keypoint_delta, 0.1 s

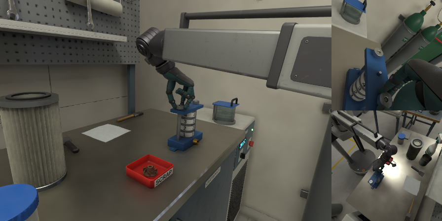R 54 158 659, 0 100 0, 94 0 33, 18, tips 13 30 121, 24 61 123, 6 67 123, -8 29 65, -17 31 57. Base. Camera 319, 1 26 96, 100 -4 0

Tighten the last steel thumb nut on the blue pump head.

R501500499503500500494500498t499500500i500501500m501501500r500500500l501500501 B500500500
